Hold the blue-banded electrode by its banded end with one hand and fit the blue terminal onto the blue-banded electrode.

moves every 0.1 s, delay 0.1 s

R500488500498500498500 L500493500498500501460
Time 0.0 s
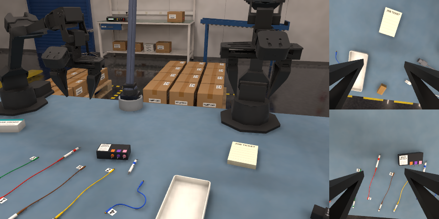C523 R439567419498600502599502486066 L545554383501600502599500485066

L493497501499500501460
L481503502501500500461
L465512505505501500500
L448521508508502500500
L438525510509502500500
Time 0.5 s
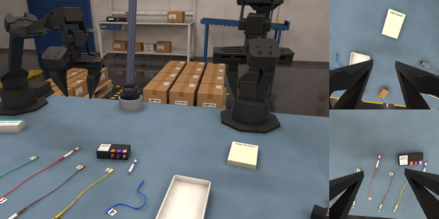C523 R439567419498600502599502486066 L539558384501600506599500485031

L434527511510502499500
L433528511510502499500
L433528511510501499500
L434528511510501500500
L433528511511501500500
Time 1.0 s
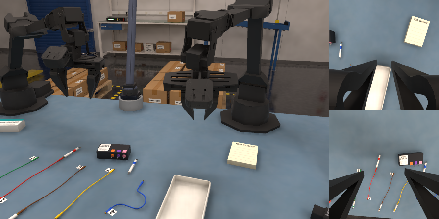C523 R439567419498600502599502486066 L514571388504597522599499484024

L433528511511501500500
L433528512511501500500
L434529512510502500500
L434530511510502500500
L444530509508501500500
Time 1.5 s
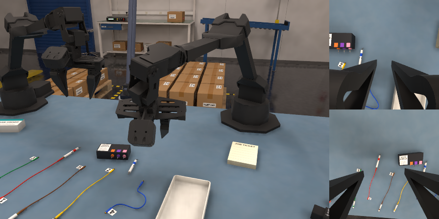C523 R439567419498600502599502486066 L489586392507592538598500483024

L459528506506501501500
L474519502
hold
hold
L495492499
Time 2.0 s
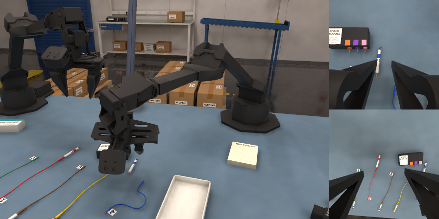C523 R439567419498600502599502486066 L477598394509589546598500481024

hold
L496491499498500502493
L494492504498501503500
L492494510497503503500
L491503515498504502500
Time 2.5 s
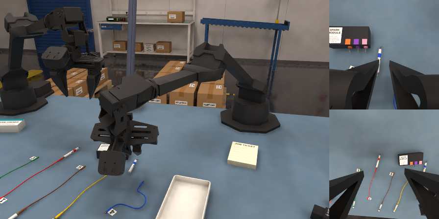C523 R439567419498600502599502486066 L476599394508589546598500482017

L491512516499505502500
L492511512499504502500
L495505506
hold
hold
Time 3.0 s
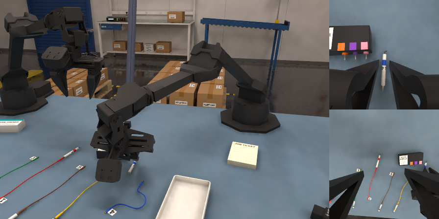C523 R439567419498600502599502486066 L474607399511588546597500478017

hold
L497488499498501503500
L496486499497501504500
L497494500498501503500
L497501500499500502483
L497500500
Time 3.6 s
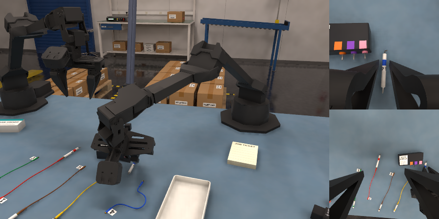C523 R439567419498600502599502486066 L474608399511588546597500477017

hold
L498497501499501501500
hold
hold
R502488505497508495460 L496478499498500503500
R503489510496517491460 L494459499497499504500
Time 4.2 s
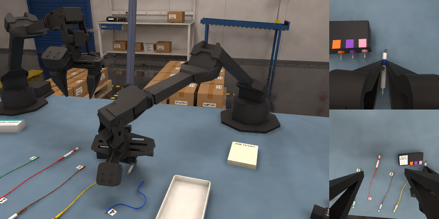C523 R439567419498600502599502485065 L474609399510588546597500478005

R504492515495530487462 L494443503496496504500
R505495519495539484500 L492431507494491504500
R506502521497545482500 L488436518491478504500
R506506522499548481500 L486451531490464503500
R506507522502549480500 L483467540490454503500
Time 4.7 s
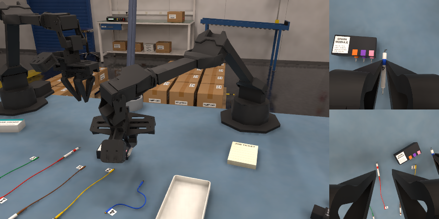C523 R440572424512599497579489440023 L473595402504590543600499494005

R506507522503548480500 L482477544491449504500
R506507521505548479500 L482483545495447506500
R507508521507547478500 L483486544498446508500
R507508521509547477500 L484488543501446509500
R506508520511545477500 L485493541503448510500
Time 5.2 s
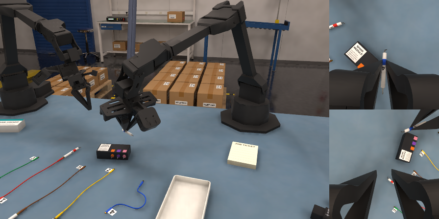C523 R441581432531595490517484403023 L467593419476593529578500563005

R506505518510538480500 L487509537505455510500
R505501514508530483500 L489526530506464509500
R504495509504518488500 L493535519504477507500
R503490505501509492500 L496533509
L497526503
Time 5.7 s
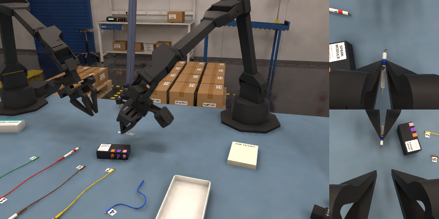C523 R442588437544589486470499405023 L463602431456588517535500594005

L498518501
hold
L498502501
hold
hold
R518497495 L500502501499500500519
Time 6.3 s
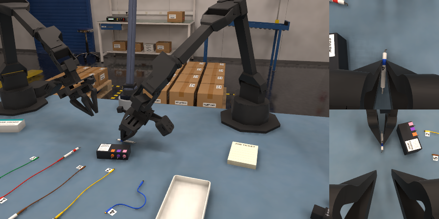C523 R442588438545588485469500405023 L463608431454587515532500595005

R532508489498500498500
R544518485
R547519485 L497496499
R536511488 L494480495498499502500
L493461492497500503500
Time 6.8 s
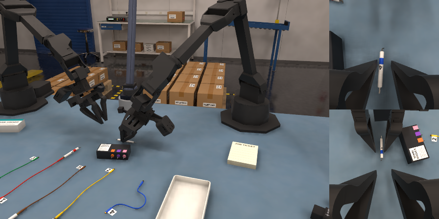C523 R451595435544589485469500405023 L463609433455588516533499594022

R513493495 L496441481494507503500
L500428469490516502500
L509443451487529498500
R508489497498500497500 L516464437484542495500
L520481429485550493500
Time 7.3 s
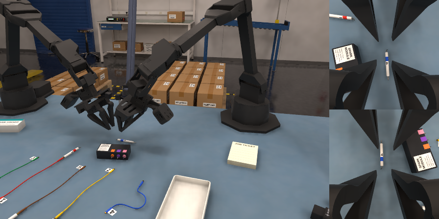C523 R455598433544589485469500405023 L464595427460590517547504588024

L522492427487553492500
R507489498 L522492427490554492500
L522491428492555493500
L522491428496555494500
L521492430498554495500
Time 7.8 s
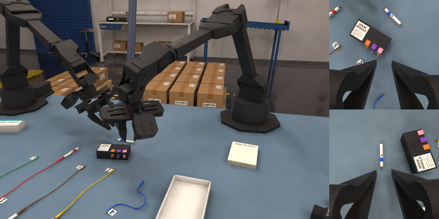C523 R456598433544588485469500405023 L474593400486596522595507529024

L518498442500543496500
L514505458501530497500
L507504476500517499500
hold
hold
